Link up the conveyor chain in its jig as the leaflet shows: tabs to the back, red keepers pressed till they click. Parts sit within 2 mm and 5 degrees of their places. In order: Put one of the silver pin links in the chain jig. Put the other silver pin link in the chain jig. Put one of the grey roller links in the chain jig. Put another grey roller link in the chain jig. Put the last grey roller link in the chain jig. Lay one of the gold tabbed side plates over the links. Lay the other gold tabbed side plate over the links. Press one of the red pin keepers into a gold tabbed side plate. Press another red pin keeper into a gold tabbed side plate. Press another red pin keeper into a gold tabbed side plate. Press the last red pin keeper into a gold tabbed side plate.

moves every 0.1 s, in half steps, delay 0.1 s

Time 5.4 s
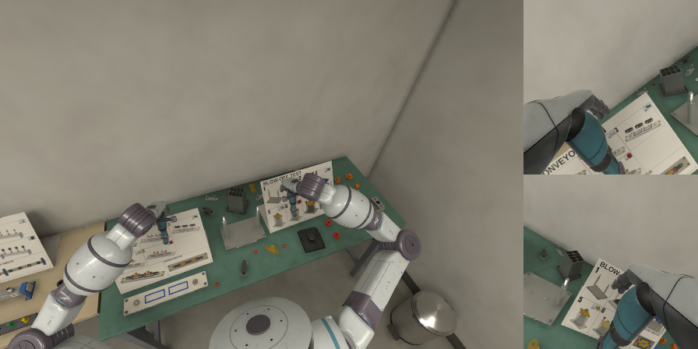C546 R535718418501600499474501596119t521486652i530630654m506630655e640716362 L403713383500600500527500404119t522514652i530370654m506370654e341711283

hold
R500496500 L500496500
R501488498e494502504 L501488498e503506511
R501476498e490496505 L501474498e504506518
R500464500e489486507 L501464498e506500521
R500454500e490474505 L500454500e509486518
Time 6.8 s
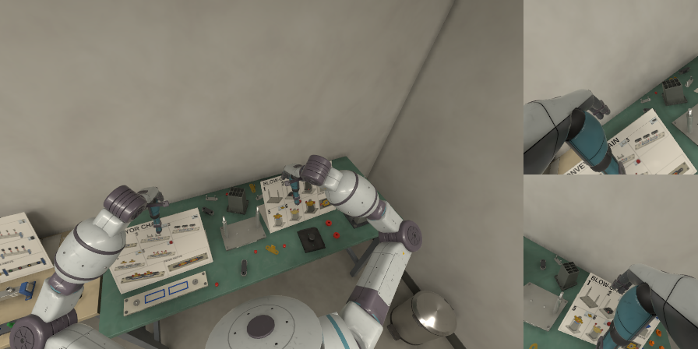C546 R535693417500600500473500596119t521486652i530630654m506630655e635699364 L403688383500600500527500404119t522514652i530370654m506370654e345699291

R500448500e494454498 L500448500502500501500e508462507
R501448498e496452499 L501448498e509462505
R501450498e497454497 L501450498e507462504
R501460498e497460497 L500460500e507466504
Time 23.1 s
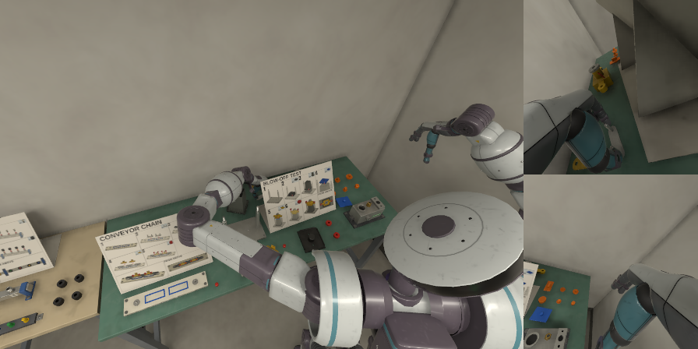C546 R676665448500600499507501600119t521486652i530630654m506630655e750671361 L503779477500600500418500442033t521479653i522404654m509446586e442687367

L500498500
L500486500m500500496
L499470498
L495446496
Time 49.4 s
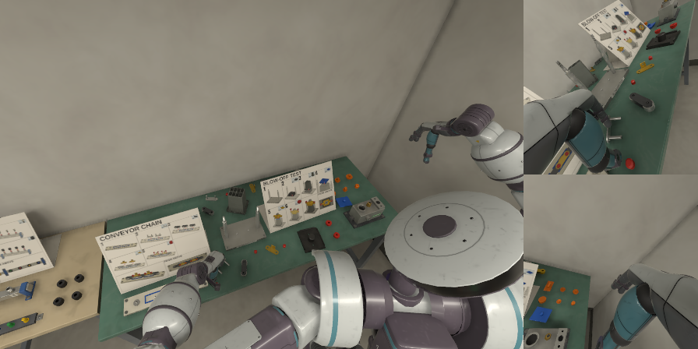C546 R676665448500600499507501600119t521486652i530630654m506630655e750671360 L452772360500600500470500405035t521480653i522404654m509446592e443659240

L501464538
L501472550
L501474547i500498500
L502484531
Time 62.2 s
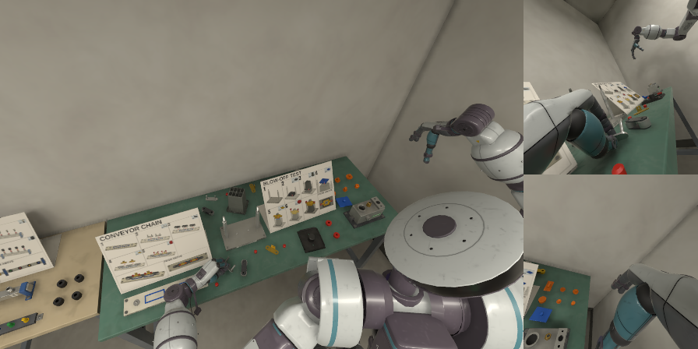C546 R676665448500600499507501600119t521486652i530630654m506630655e750671361 L461781366555570546461570440000t521452653i525434655m509444579e455717235

Lt502494498i501506498
Lt500501500i500501500
L499498498i500499500
L497496499t500501500
L496496498t500501500i500499499
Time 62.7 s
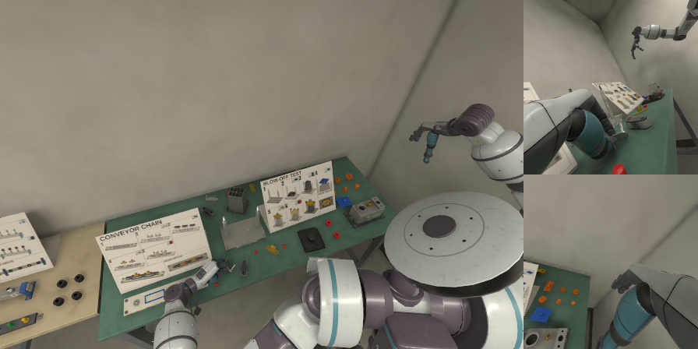C546 R676665448500600499507501600119t521486652i530630654m506630655e750671361 L461781366555570546461570440000t521454653i525433655m509444579e455717235

L496496497t500501500
L495496496493500508500t500504500i499495500m500500501
L494496494485500518500t501505500i499492500m500499504
L494496494480500525500t501505500m500501508
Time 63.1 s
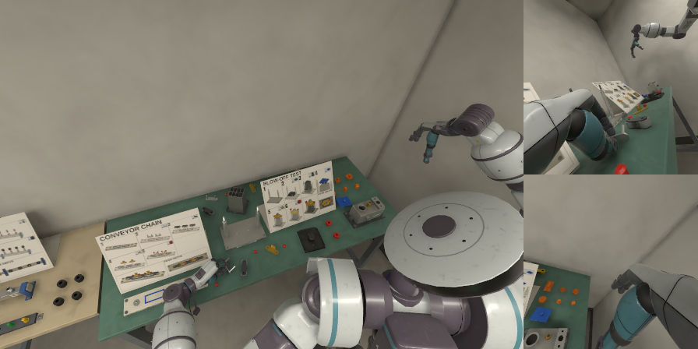C546 R676665448500600499507501600119t521486652i530630654m506630655e750671361 L460781365552573544459567438000t521456653i524430654m509444579e455715235

L494496494478500526500t500502500i499496500m500501505
L496490497480500525500t500502501m500502508
L500480500481500522500m500501506
L503464501482500521500t500500501i500501500m500500506
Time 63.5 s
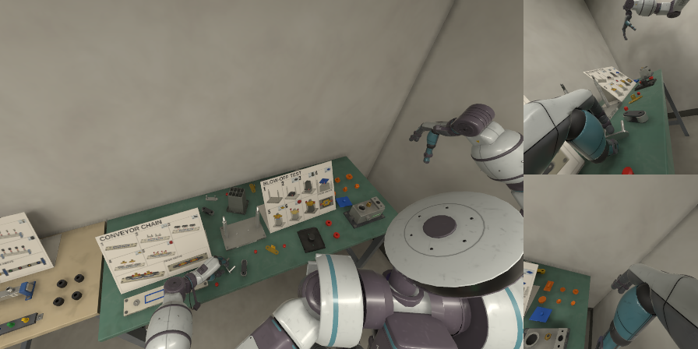C546 R676665448500600499507501600119t521486652i530630654m506630655e750671361 L458779364537588530448546428005t521460653i524424655m509446589e448696235

L504456503483500519500t500499500
L504468503491500512500
hold
Lm500500501
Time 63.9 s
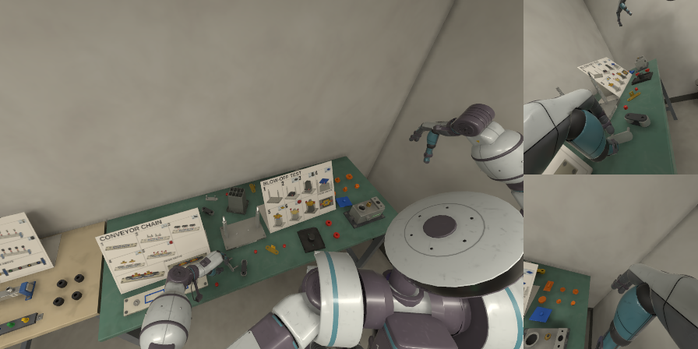C546 R677665448500600499507501600119t521486652i530630654m506630655e750671361 L459773364528593523444536425004t522459653i524425655m509445592e445684236

L499500498
hold
hold
hold
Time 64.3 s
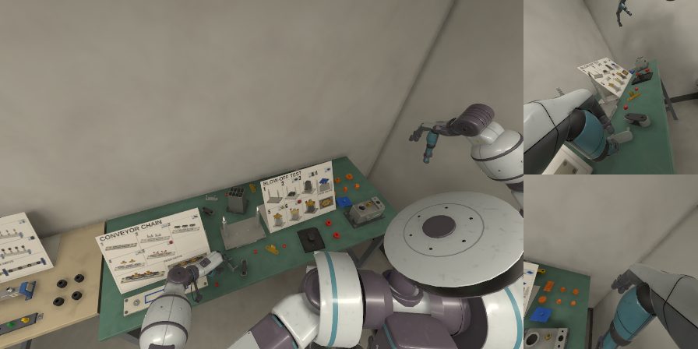C546 R676665448500600499507501600119t521486652i530630654m506630655e750671361 L459773364528593524444536426003t522459653i524425655m509445593e445685236

L508504509490500510500i500499500
L516508516480500521500e460414555
L523508524474502526500e449390577
L524508523475502528500e456404585
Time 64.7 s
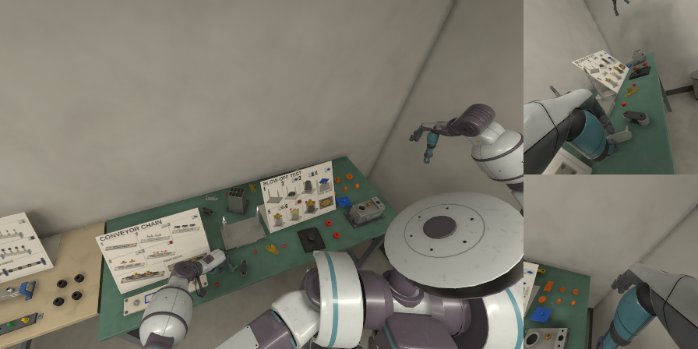C546 R676665448500600499507501600119t521486652i530630654m506630655e750671360 L460774366518598513441521422004t522459653i524424655m509445593e439671245

L524508523475504528500e461420586
L525510520478502526500e469438587
L517518513487502517500e478466563
L506526506495500507500e487492535
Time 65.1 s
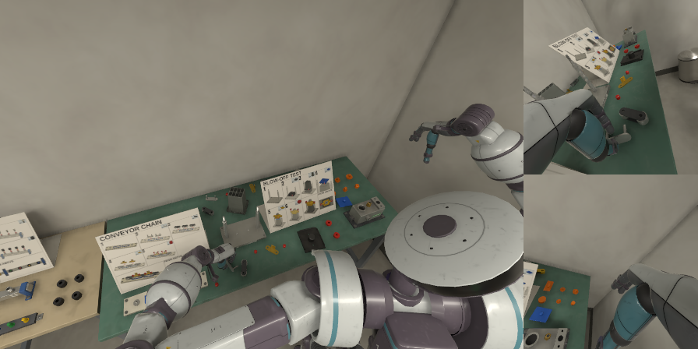C546 R676665448500600499507501600119t521486652i530630654m506630655e750671361 L464777370501600498437499422004t522459653i524424655m509445593e433659261

L500524500e493504513
L499516498e497506506
hold
L500502500
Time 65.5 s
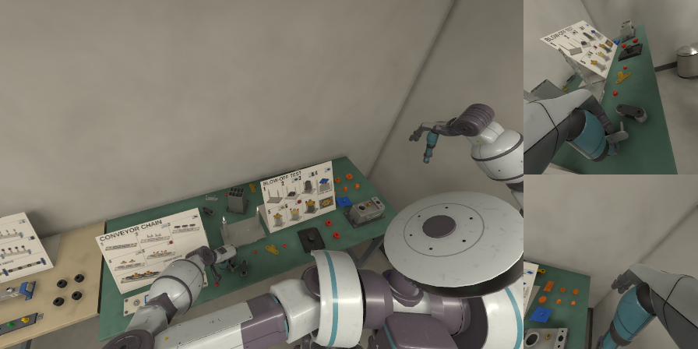C546 R676665448500600499507501600119t521486652i530630654m506630655e750671361 L464781369501600497438498422004t522459653i524424655m509445593e432660263

hold
Lt500496500i500502501
Lt500495500i500503501
Lt500495500i501504500
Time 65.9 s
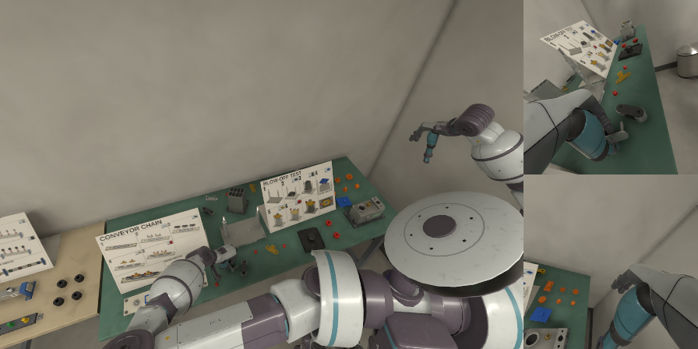C546 R676665448500600499507501600119t521486652i530630654m506630655e750671361 L464781370501600497438498422002t522457653i524425655m509445593e432660263

Lt500495500i501507500
Lt500495500i501507500
Lt500495500
Lt500497499i501504498
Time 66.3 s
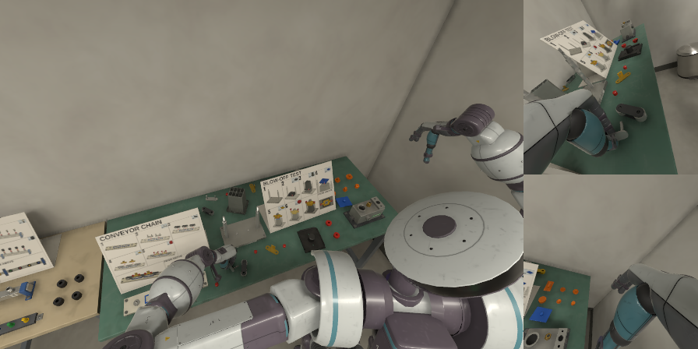C546 R676665448500600499507501600119t521486652i530630654m506630655e750671361 L464780369501600497438498422000t522452654i525431656m509445593e432660263

Lt500492497i501509496m500500497
Lt501487495i502514495m500501496
Lt501486495i502514495
Lm500500496
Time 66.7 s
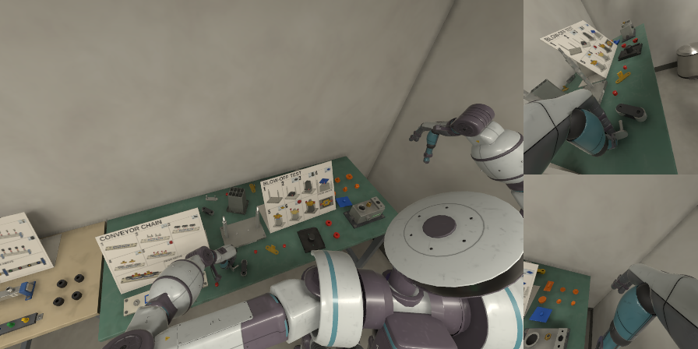C546 R676665448500600499507501600119t521486652i530630654m506630655e750671361 L464781369501600497438498422000t521450653i525433655m509446590e432660263

Lm500500496
L496498497505500493500m500500496
L491496496509500483500m500500496
L485494490517500477500e522564437
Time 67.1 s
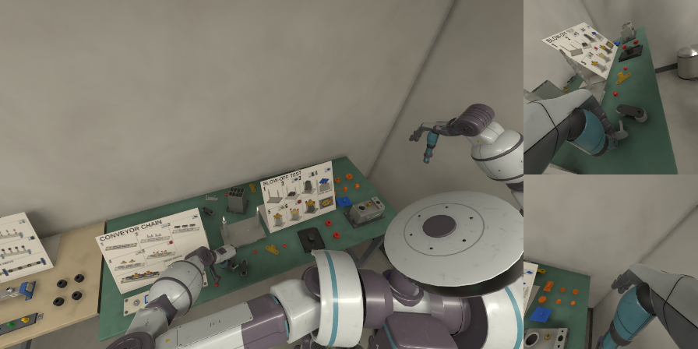C546 R676665448500600499507501600119t521486652i530630654m506630655e750671360 L464780369504600499438502422000t521450653i525433655m509446585e432661262

L484496488521500472500m500500496e529580429
L484498488524500470500
L488500491524500470500m500500497
L489502492524500470500
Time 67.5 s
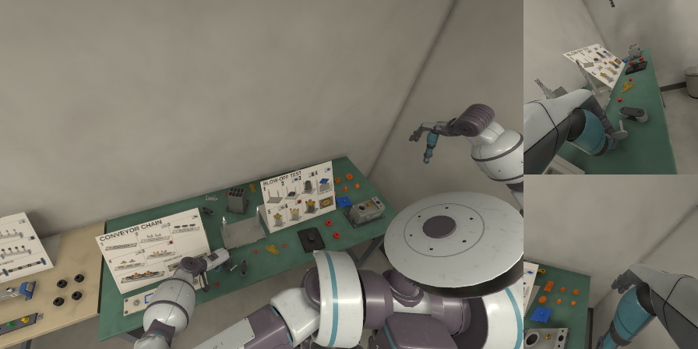C546 R676665448500600499507501600119t521486652i530630654m506630655e750671361 L462780368525596516441528425000t521450653i525433655m509446581e439681245

L488504491524500470500t502487495m500499498
L487506489524500470500
L487508489524498470500
L488510491524498470500
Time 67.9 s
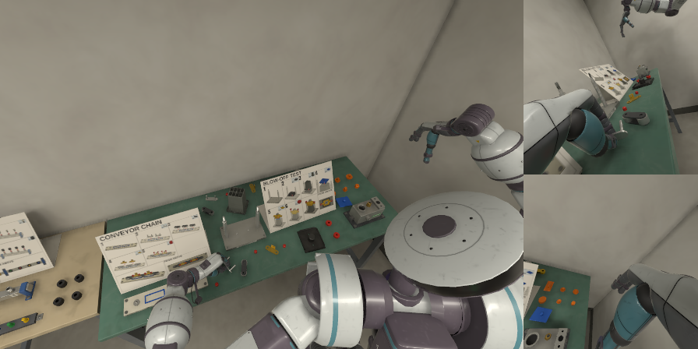C546 R676665448500600499507501600119t521486652i530630654m506630655e750671361 L460780366544584532449552432000t521451653i525433655m509445579e447701238

L489510493524500470500
L489508492524500470500
L489508492523500471500
L492506493518500479500
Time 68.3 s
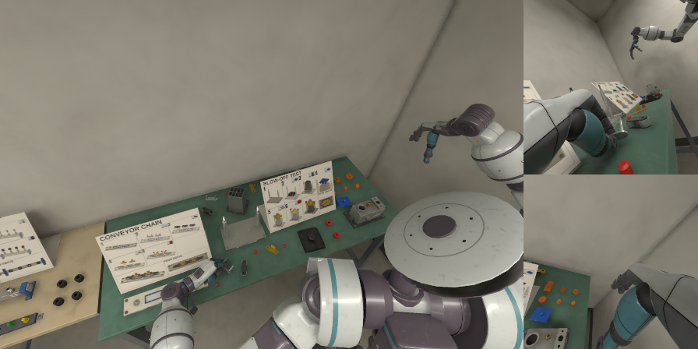C546 R676665448500600499507501600119t521486652i530630654m506630655e750671361 L459781365559566546463573442000t521451653i525433655m509445579e455719237

L495504496513502486500e521550509
L499502498505502493500
L500502500501500497500
hold
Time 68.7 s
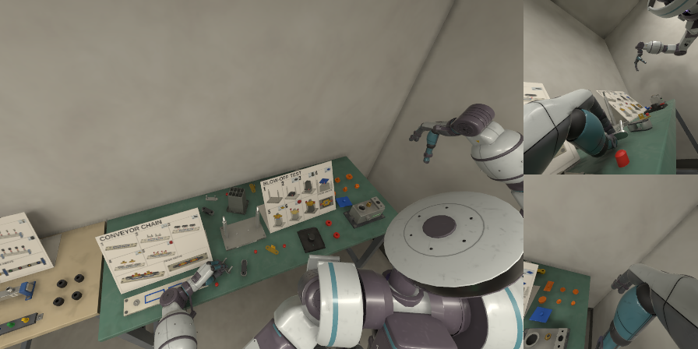C546 R676665448500600499507501600119t521486652i530630654m506630655e750671360 L459782365564559549468578447000t521451653i525433655m509445579e458725238

hold
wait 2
L500502500
hold
L500504500
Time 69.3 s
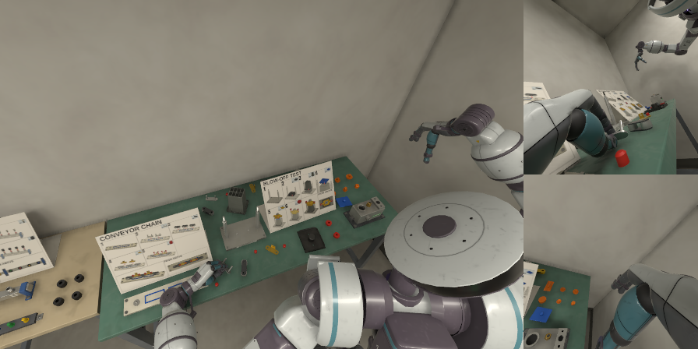C546 R676665448500600499507501600119t521486652i530630654m506630655e750671361 L459782365564560549468578447000t521451653i525433655m509445579e458726238

hold
L500504500
L500500500
hold
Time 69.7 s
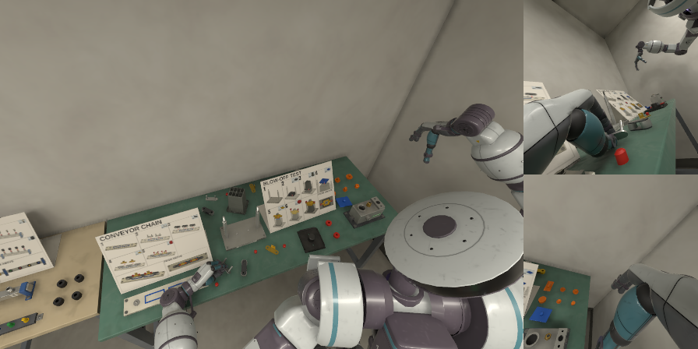C546 R676665448500600499507501600119t521486652i530630654m506630655e750671360 L459782365564560549468578447000t522450653i525433655m509445579e458726238

hold
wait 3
Lt501492497i501508497
Lt500499500i500501500
Lt500501500i500499500
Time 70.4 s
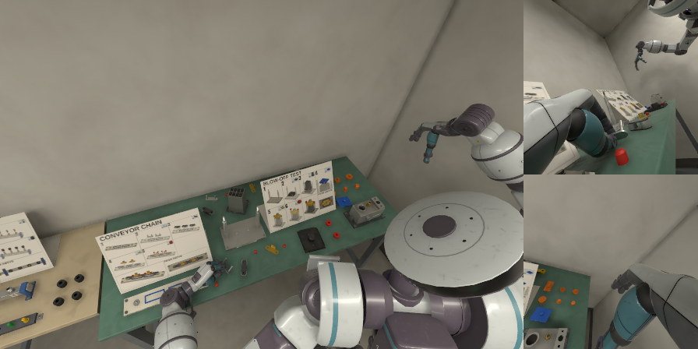C546 R676665448500600499507501600119t521486652i530630654m506630655e750671361 L459782365564560549468578447000t521451653i525432655m509445579e458726238

hold
Lt500501500i500500499
Lt500502500i500500499
hold
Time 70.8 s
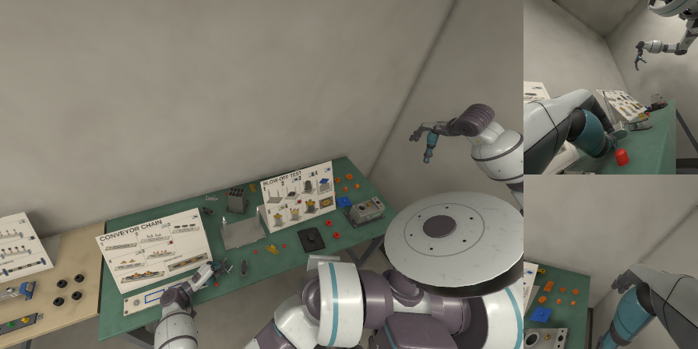C546 R676665448500600499507501600119t521486652i530630654m506630655e750671361 L459782365564560549468578447000t521451652i524430655m509445579e458726238

Lt500503500
hold
Lt500503501
Lt500504501
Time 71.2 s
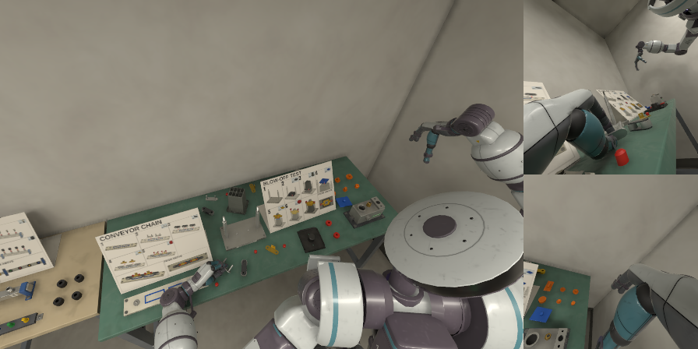C546 R676665448500600499507501600119t521486652i530630654m506630655e750671361 L459782365564560549468578447000t522452652i524430655m509445579e458726238

hold
L500500500492500509500i500501500
L500498500481500520500t500504501
L499496498474500526500
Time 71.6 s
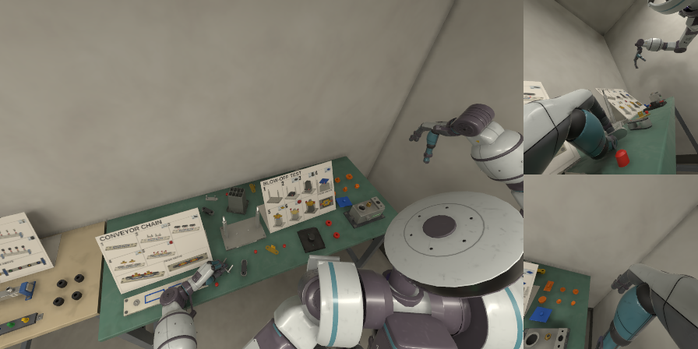C546 R676665448500600499507501600119t521486652i530630654m506630655e750671361 L458782365560566545463573442000t522452652i524430655m509445579e456721238

L499496498475500528500t499505502
L499498498475500528500
L499500498476500527500t499507502i500499500
L499500498475500528500t499509502
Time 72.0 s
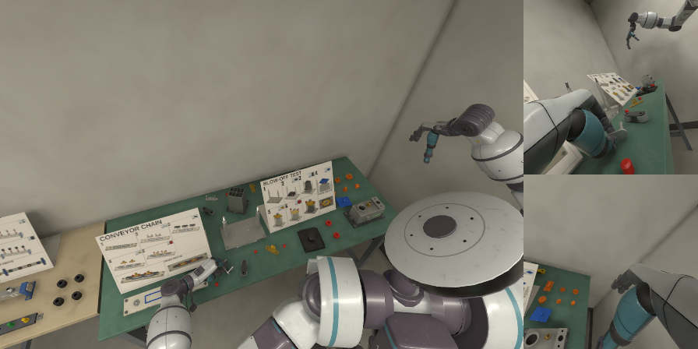C546 R676665448500600499507501600119t521486652i530630654m506630655e750671361 L458782364547582533452555432000t522451652i524429655m509445579e451709237

L499500498473500529500
L498500497474500526500t499514502i500497500m500500502
L497500495477500524500t498512502i500499500m500499505
L494502494481500520500t498516502i499496500m500500505e475426525
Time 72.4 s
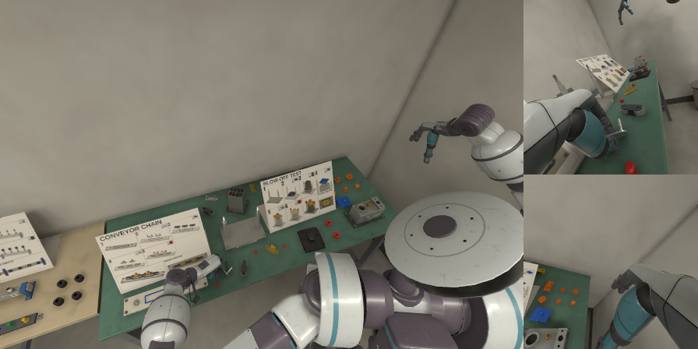C546 R676665448500600499507501600119t521486652i530630654m506630655e750671361 L456781363529594515443530423000t522455652i524427655m509445581e442686241

L493502492487500517500t498516502i499496500m500503506e482440521
L494494494491500512500t498516501m500502506
L498482497492500509500t498514501i500498500m500500504
L500466500492500507500m500500503
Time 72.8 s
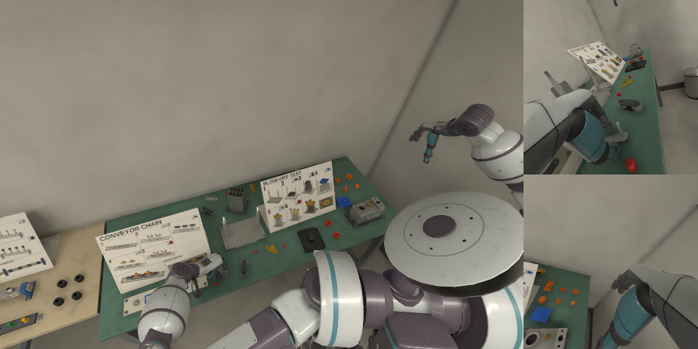C546 R676665448500600499507501600119t521486652i530630654m506630655e750671361 L455780362521597508441519421013t521468654i523423655m509447588e440678244

L504452503494500506500t501494500m500500503
L503462501t501490500m499500503
Lt501489499m499500503
Lm500499502
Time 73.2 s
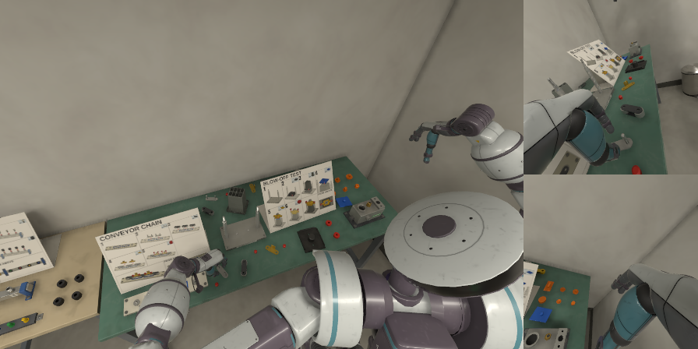C546 R676665448500600499507501600119t521486652i530630654m506630655e750671361 L456773362517598505441514421010t521465654i524423655m509446591e440670244

hold
Lt500499500m500499501
hold
hold
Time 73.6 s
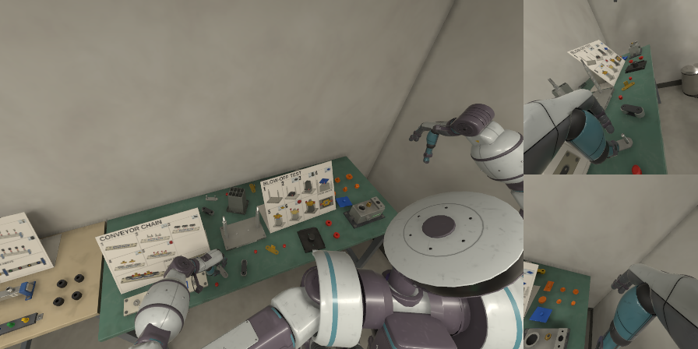C546 R676665448500600499507501600119t521486652i530630654m506630655e750671361 L455773362518598505441515421007t521461653i524423655m509446593e440670244

L500486500501506502500t500503500i499497500
L498474501501514502500t500507500i499493500
L497468499504522503500t500510500i499490500
L500474500504528503500t500511500i499489500
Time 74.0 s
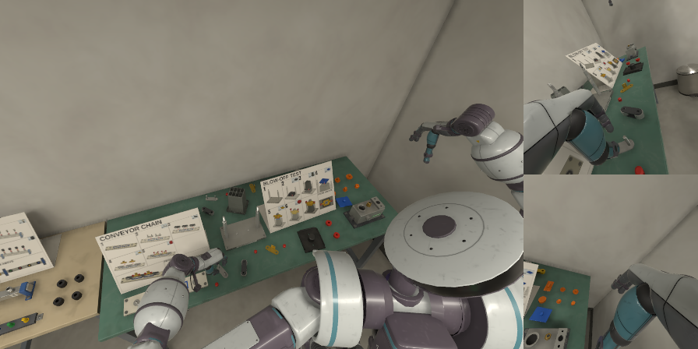C546 R676665448500600499507501600119t521486652i530630654m506630655e750671361 L455769362517598505434515426015t521467653i523417655m508445593e440670244

L500478500505534504500t500512500i498489500
L503482501503536505500t500512500i498489500
L501484502503538505500t500512500i499489500
L501486502502538503500t500511500i500489500
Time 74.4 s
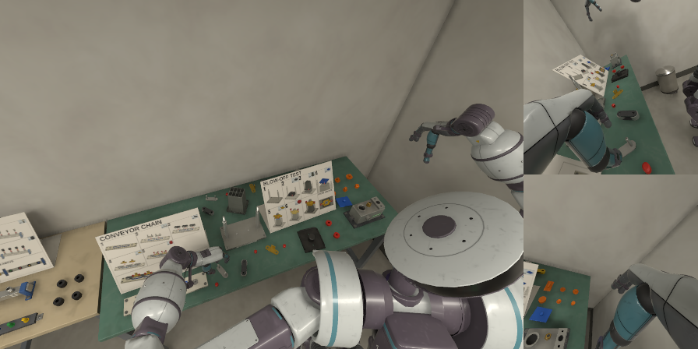C546 R676665448500600499507501600119t521486652i530630654m506630655e750671361 L455765362515599504420514442034t521479653i521405655m508445593e438671247

L501490502504538503500
L501492502504536503500
L503494501502538503500
L503494501502538503500
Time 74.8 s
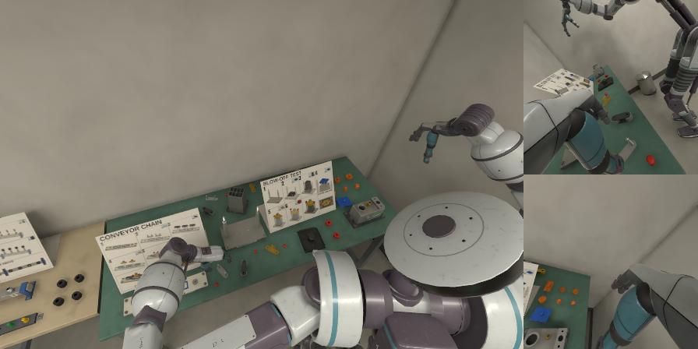C546 R676665448500600499507501600119t521486652i530630654m506630655e750671361 L455763362513599504407514465047t521488653i522396655m508445593e435672253

L501496502503538505500
L501496502505536504500
L503496501504536503500
L503496501502538503500
